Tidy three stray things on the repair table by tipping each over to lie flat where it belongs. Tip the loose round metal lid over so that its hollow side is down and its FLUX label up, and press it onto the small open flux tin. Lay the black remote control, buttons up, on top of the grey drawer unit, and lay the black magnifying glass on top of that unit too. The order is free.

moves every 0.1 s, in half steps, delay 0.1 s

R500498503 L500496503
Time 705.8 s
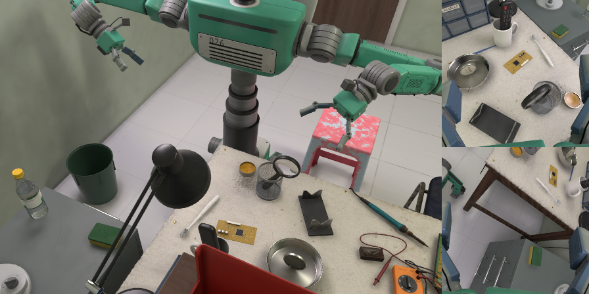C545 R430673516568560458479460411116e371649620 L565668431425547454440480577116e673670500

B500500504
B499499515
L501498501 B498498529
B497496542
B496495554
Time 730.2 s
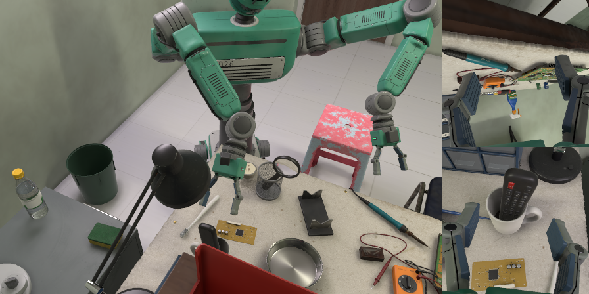C545 R500700394474559423411517543076e469626495 L638726450517571431597499523082e665637546

R490518476499502501500
R486528466
R486532463499500501500
R485528465
R486520472
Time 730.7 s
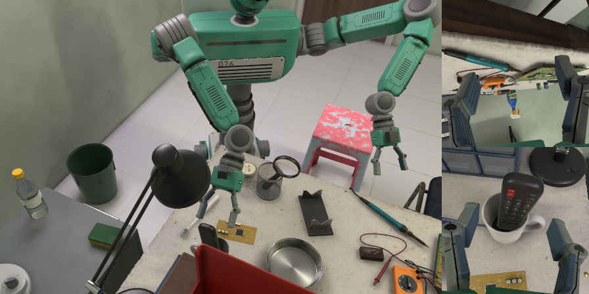C545 R498706387473558423412516544076e469633490 L638726450517571431597499523082e665637546

R489516477
R492510483
R493506490
hold
R499498501
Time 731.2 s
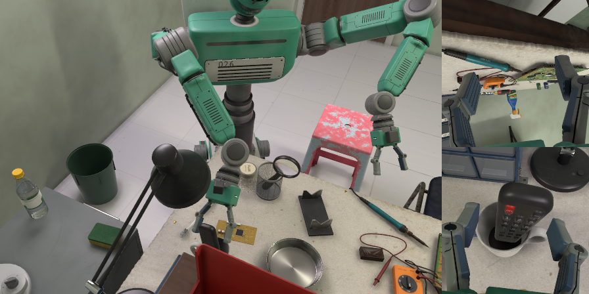C545 R495711380473558423412516544076e469640486 L638726450517571431597499523082e665637546

R499496501
R499498501500500500460
R497498503500500500460
R497496503500500500460
hold
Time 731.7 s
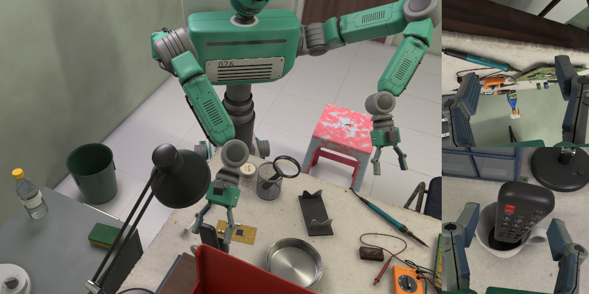C545 R495711380473558423411516544076e469640485 L638726450517571431597499523082e665637546

R497496503500500500460
R497498503500500500460
R499498501499500499490
R499498501500500500490
R497498503500500500490
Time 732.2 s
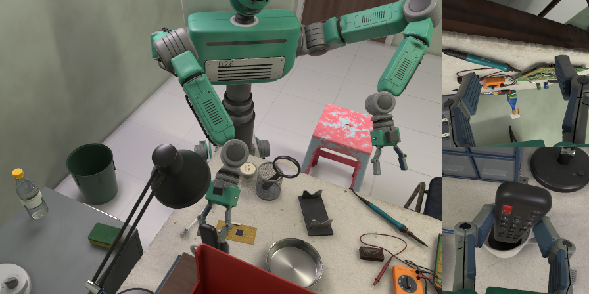C545 R495711380473558423412516544045e469640485 L638726450517570431597499523082e665637546

R497498503
hold
hold
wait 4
R499488504
R499474504499500501500
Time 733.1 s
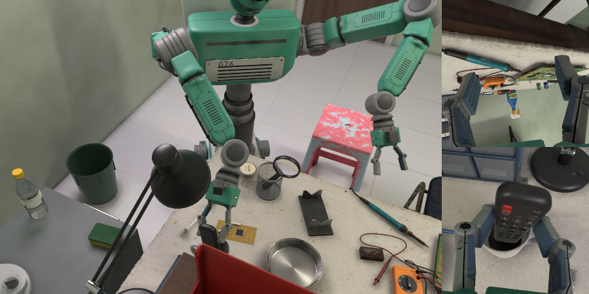C545 R495711380473558423412516544045e469640485 L638726450517571431597499523082e665637546

R500452508491500503500
R503438517486502506500
R505418526477502508500
R508406534470502510500e538450547
R504406544467504510500e539448554
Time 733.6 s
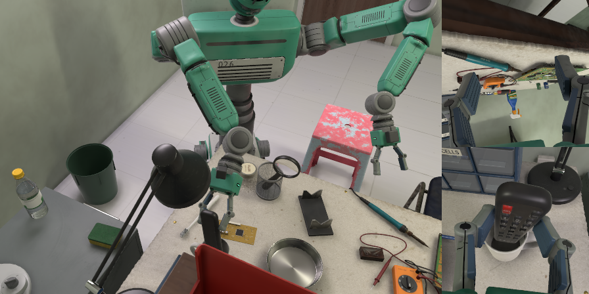C545 R496699383470548418411517542045e471632491 L638726450517571431597499523082e665637546

R500414551470504507500e532452553
R490434552480504500500e512454547
R478454555489504491500
R461478558500504486500
R444496557510504482500
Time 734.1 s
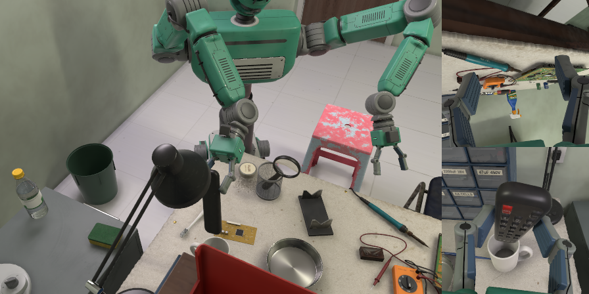C545 R496679396467529410412524541045e476617506 L638726450517571431597499523082e665637546

R422508554520502483500
R403514550527498490500
R394520540531492500500e411474520
R392526530531486512500e419484518
R397530520531480523500e428494509
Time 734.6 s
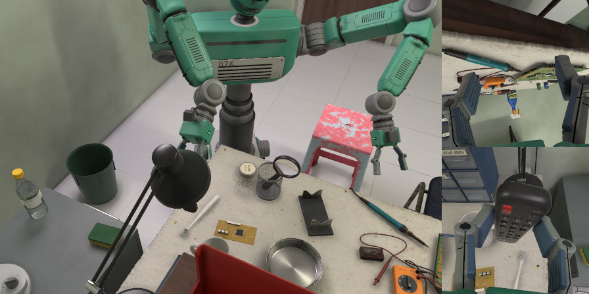C545 R475682410471548417414525544045e455606514 L638726450517570431597499523082e665637545

R401534513529474530500e439500504
R409536508527468536500e453504498
R417538504524464538500e465508493 L499496501
R424542499522460540500
R431544498521458541500
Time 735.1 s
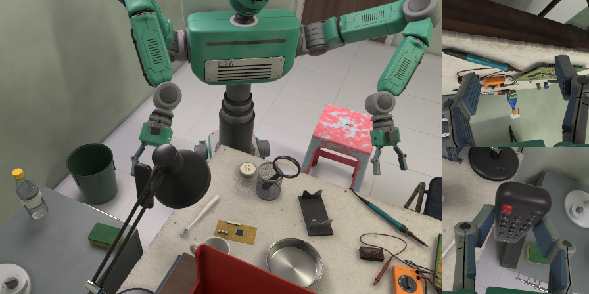C545 R449691412476561424403489522045e439605516 L638726450517570431597499523082e665637546

R435546497519458543500
R438544494519456543500
R441546494518456541500
R443546494515456541500
R445548492515454541500
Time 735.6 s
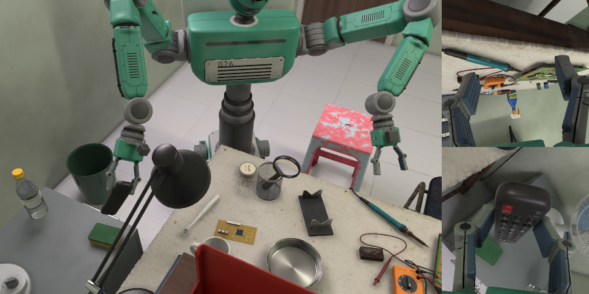C545 R432705411481567428415452478045e433610511 L638726450517571431597499523082e665637546

R448548492515452541500
R448548492512452541500
R448548492512454541500
R449548491512454541500
R453550490511452540500
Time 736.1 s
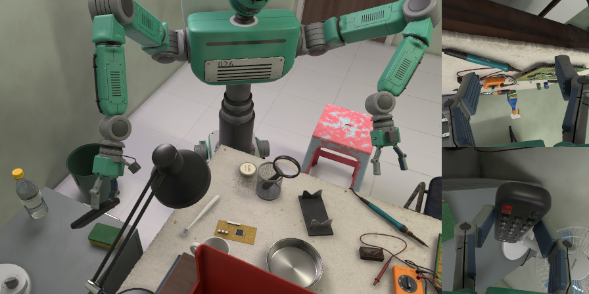C545 R418719408486570430457432441045e424618504 L638726450517571431597499523082e665638546

R453550490511452540500
R455550491511450540500
R455550491508450540500
R455550491508450540500
R456550490508450540500
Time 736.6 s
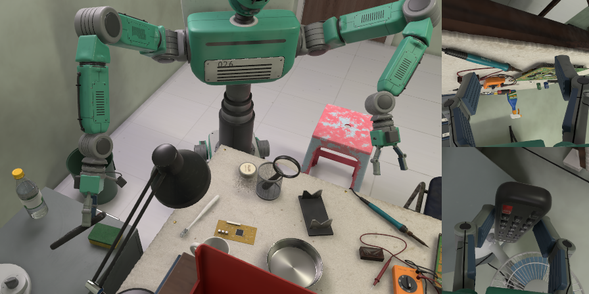C545 R406733405491573432515433427045e413630498 L638726450517571431597499523082e665637546

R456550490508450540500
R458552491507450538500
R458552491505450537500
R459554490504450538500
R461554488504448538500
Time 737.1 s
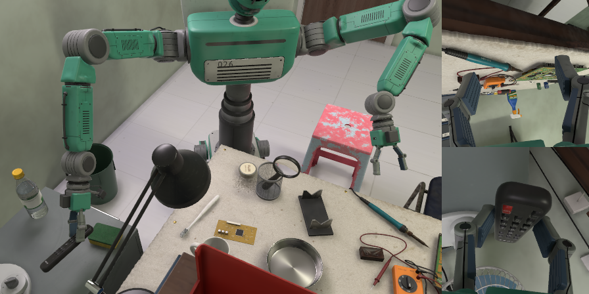C545 R394748401496576435568454443045e402645495 L637726450517571431597499523082e665637546

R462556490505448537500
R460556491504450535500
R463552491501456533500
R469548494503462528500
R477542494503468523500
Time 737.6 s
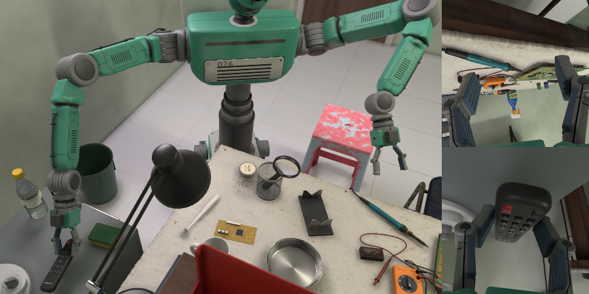C545 R383765398500578437597485482045e391666496 L637726450517571431597499523082e665637546

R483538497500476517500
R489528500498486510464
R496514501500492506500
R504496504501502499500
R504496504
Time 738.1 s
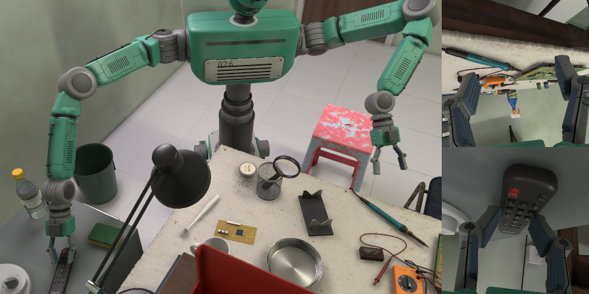C545 R379772396502578438600499501033e387679498 L638726450517570431597499523082e665637546

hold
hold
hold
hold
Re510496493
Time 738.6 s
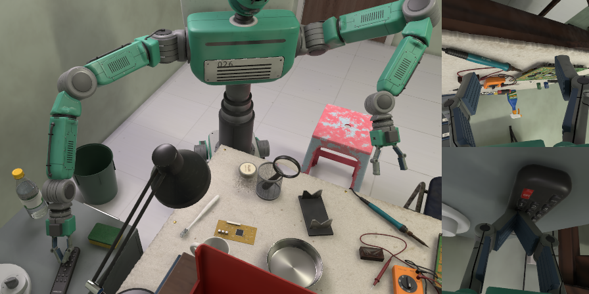C545 R379772397501579438600497499000e388678497 L637726450517571431597499523082e665637546

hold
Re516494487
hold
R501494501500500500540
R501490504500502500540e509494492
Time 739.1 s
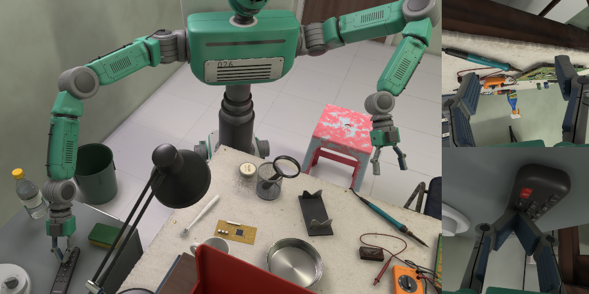C545 R379772397501579438600497499000e390676496 L637726450517571431597499523082e665638546

R504480507499502499540e510480493
R515466513499506496540e508460500
R527454521499512490540
R546444527497522483540
R565444535497530477540
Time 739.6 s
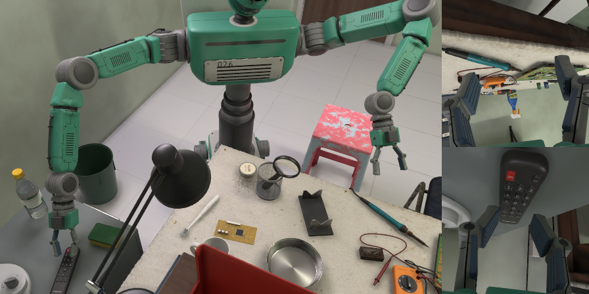C545 R383765400501578437599492492049e391667496 L637726450517570431597499523082e665637546

R580444539496536473540
R586444542495540469540
R587446540496542467526
R589450539497542466500
R592452539496540465500
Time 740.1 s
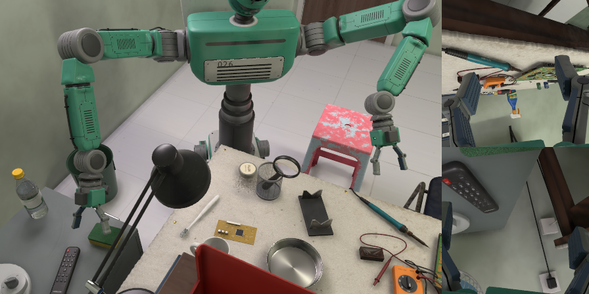C545 R405751410499575434584465459115e399645498 L637726450517570431597499523082e665637546

R592454539496540465500
R590454540496540465500
R590454538497540463500e532460507
R590454538497540463500
R590454538496538465500
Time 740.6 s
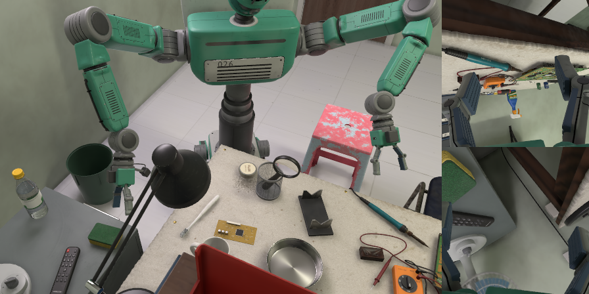C545 R429739420498573432547440435115e406632502 L637726450517570431597499523082e665637546

R590456538496538465500
R590456538497540463500
R590456538497540463500
R590456538497538463500
R590458538497538463500
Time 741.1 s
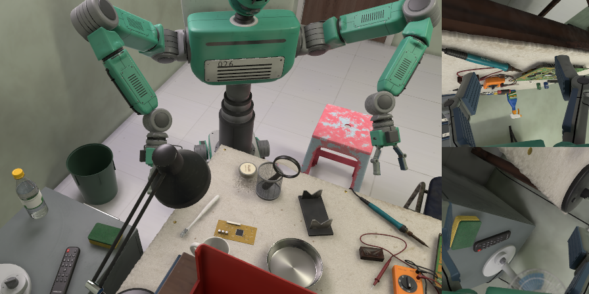C545 R454728431497572430499430428115e412625504 L638726450517571431597499523082e665637546

R592458536497540463500
R590460535496540462500
R590460535496540462500
R590460535496540462500
R590460535496538462500
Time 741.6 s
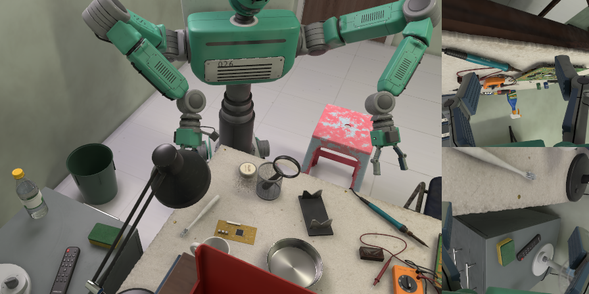C545 R479717440495571430449438440115e421622501 L638726450517571431597499523082e665637546

R592462533496538462500
R590462532496540462500
R592462531496542462500
R592464528495540460500
R592466528495540460500
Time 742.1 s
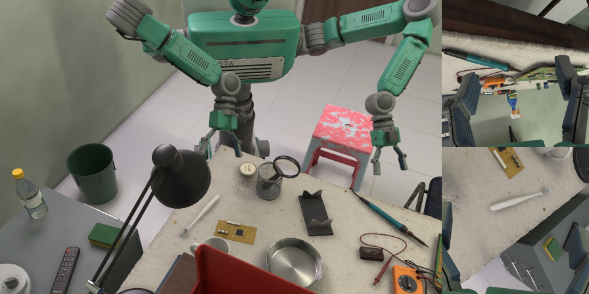C545 R504707448493570429413461469115e437620498 L638726450517571431597499523082e665637545

R592468525495542460500
R593468523493542462500
R593470521492542460500
R593472518492540460500
R590476515492540460500
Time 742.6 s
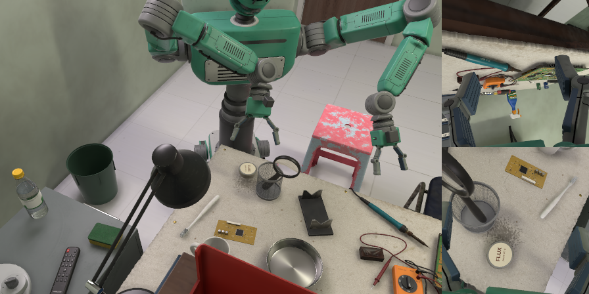C545 R530700454490569428400495508115e459620498 L638726450517571431597499523082e665637545

R585480512492538463500e578524499
R576484506492534466500e569530496
R562490501492530472500
R548496495495524477500
R531502492496514484500
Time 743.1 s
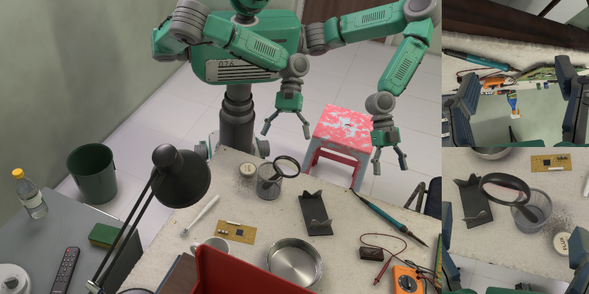C545 R551696456487567427412525539115e478625498 L638726450517571431597499523082e665637545

R513506487497506491500
R502506490499502496500
hold
hold
R499498501
R497504494
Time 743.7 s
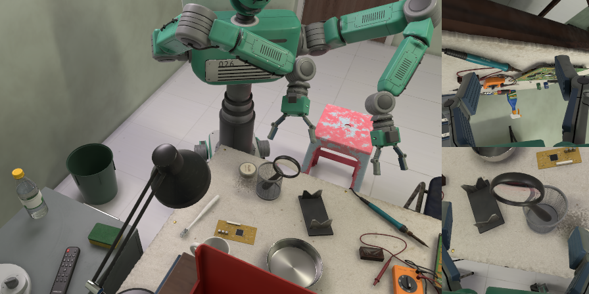C545 R554698453487567427415531543115e482628498 L638726450517571431597499523082e665637545

R494512486500498500500
R493522473500496500500
R492532463500496500500
R490536462
R492532466500498500500
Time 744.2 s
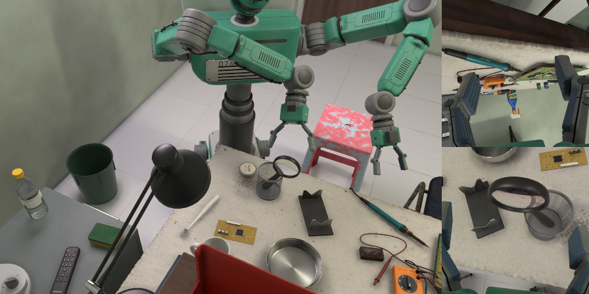C545 R554703448489567427414531542115e482632495 L638726450517570431597499523082e665637545

R493524473
R495518477
R496512484
R497506491
hold
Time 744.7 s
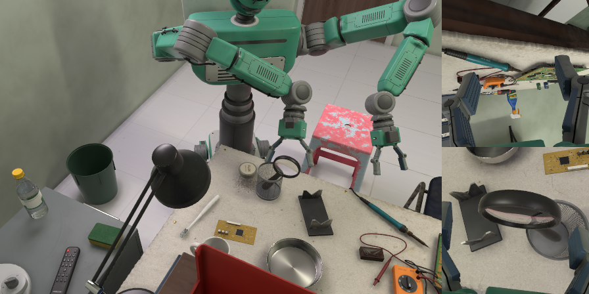C545 R552710440489567427414531541115e482637492 L638726450517571431597499523082e665637545

R499498501
R497498503500500500460
R497498503500500500460
R497496503499500499460
R499496501499500499460
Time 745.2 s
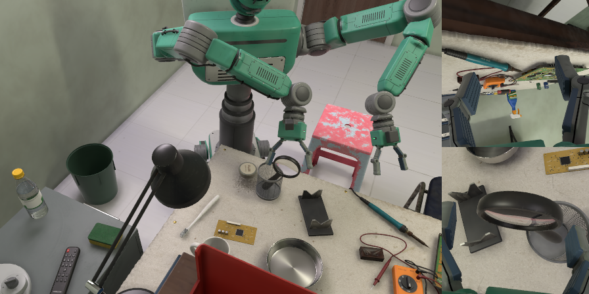C545 R552711440489567427414531541100e482637491 L638726450517571431597499523082e665637545

R497496500500500500460
R499498501500500500490
R497498503500500500490
R497498503500500500490
hold
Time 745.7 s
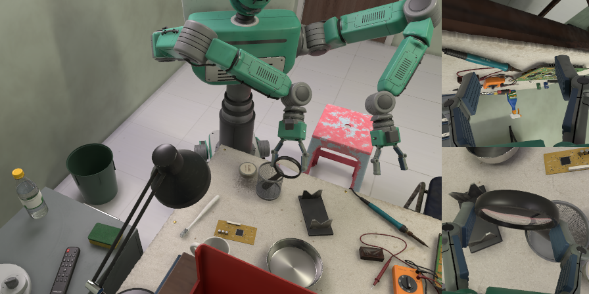C545 R552711440489567427414531541081e482637491 L638726450517570431597499523082e665637545

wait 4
R497488500
R497474500
R499452499500500500500
R499432499501500501500
R499410496501500504500
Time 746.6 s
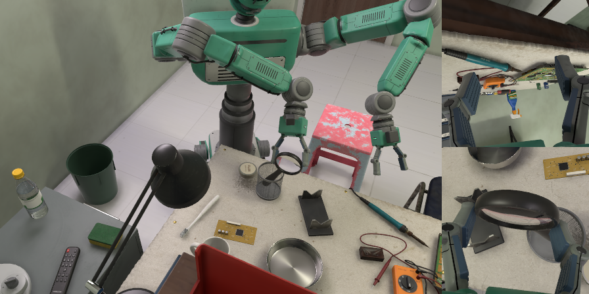C545 R552704439489567427414530541081e481635492 L638726450517571431597499523082e665637545

R493396493501498507500
R489386491503496511500
R480386491504492518500
R470400493505486526500
R459420495508482531500
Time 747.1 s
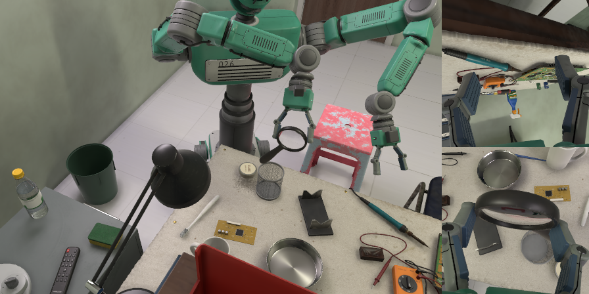C545 R550677437485568429409519538081e477626497 L638726450517570431597499523082e665637545

R445444495511478537500
R434466498514472540500
R418488499515470544500
R408502501517468545500
R404516502519468545500
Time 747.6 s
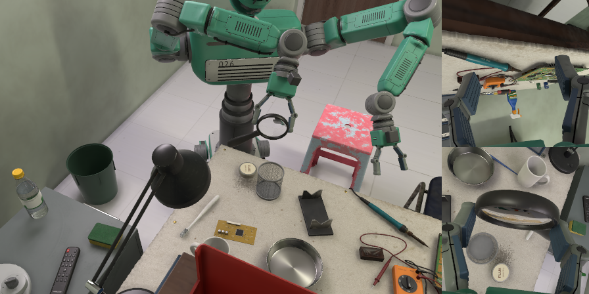C545 R533667436476569432403480514081e466620499 L638726450517571431597499523082e665637545

R401526502521468544500
R401536502519470540500
R400540503518472538500
R400544503519474537500
R398548502519474534500
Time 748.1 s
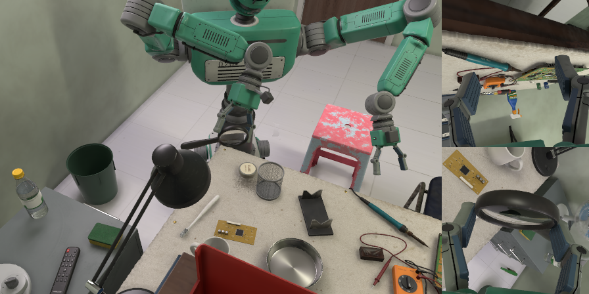C545 R506676436468570436418446480081e447619498 L638726450517571431597499523082e665637545

R400554501521476533500
R401554502520476531500
R401556502518478530500
R400558503518478530500
R401560502520478528500
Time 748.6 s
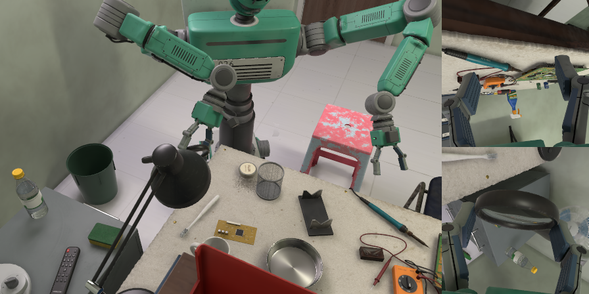C545 R479692436461571441445431453081e428623498 L638726450517571431597499523082e665637545

R404560502521478527500
R404560502520480526500e443534499
R404560502520480526500
R402562501521480524500
R402562501521480524500
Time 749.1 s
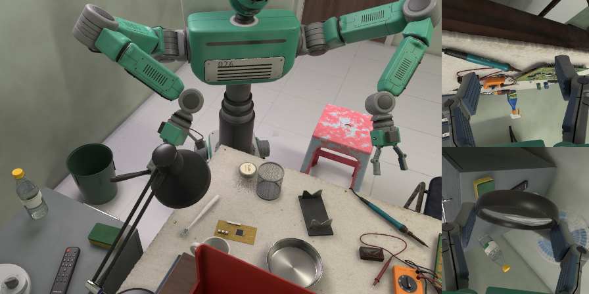C545 R453709436455571446474432431081e412630499 L638726450517571431597499523082e665637546

R404564502521480521500
R404564502521480521500
R404564502521480521500
R404564502521480521500
R404564502522480520500
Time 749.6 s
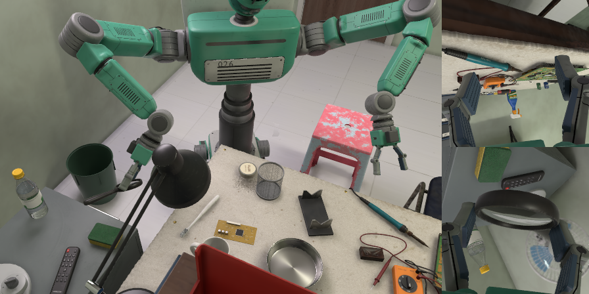C545 R427728435450572452502445416081e399638502 L638726450517571431597499523082e665637546

R405564501524480519500e469536505
R405564501524480519500e472536503
R407566502524480519500e477534500
R408566501522480517500
R408566501522480517500
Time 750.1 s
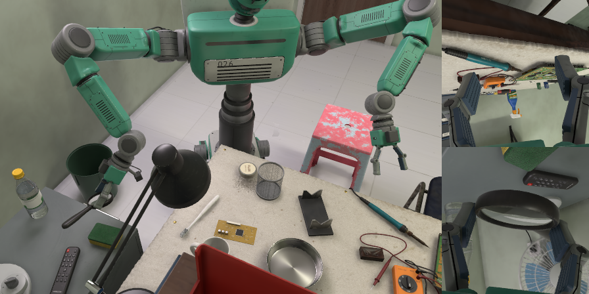C545 R402746435446573459526468409081e391647504 L637726450517570431597499523082e665637546

R408566501524480516500
R412566502524480513500
R421564502520482511500
R434558501517484511500
R450550501514488509500
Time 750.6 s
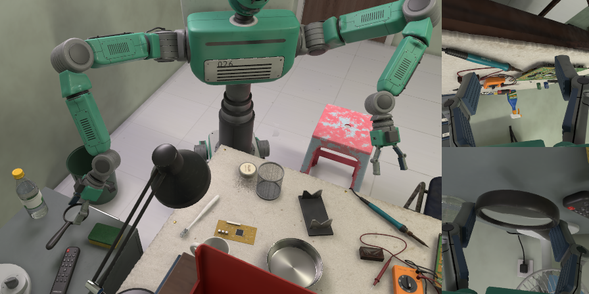C545 R378766435443574464545492411081e388656502 L637726450517570431597499523082e665637546

R466542503510492504500
R480530503506496503500
R490518501501498501500
R499510501500498500500
R500506503
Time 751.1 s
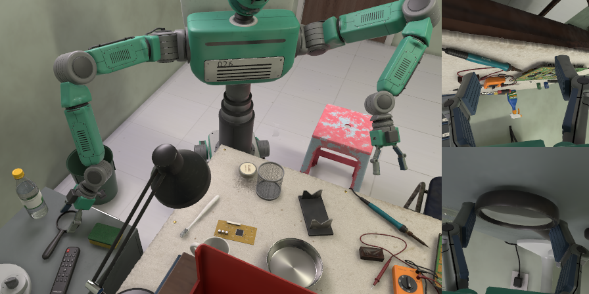C545 R371776435443575466551500414081e390663498 L637726450517571431597499523082e665637546

R500504503
R500502503
hold
hold
R501498501501500501523
R501496501e500504500
